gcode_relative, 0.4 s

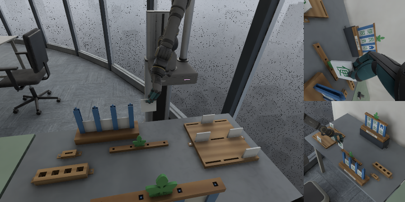R 472 -177 224, 1 -49 -87, 100 2 0, 1, tips 13 30 104, 19 44 105, 3 44 106. Base. Camera 1049 -266 625, -81 14 -57, 16 99 2

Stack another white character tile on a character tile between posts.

G91 G1 X-11.4 Y-59.5 Z22.1 A0.0 B0.0 C0.0 S0.0
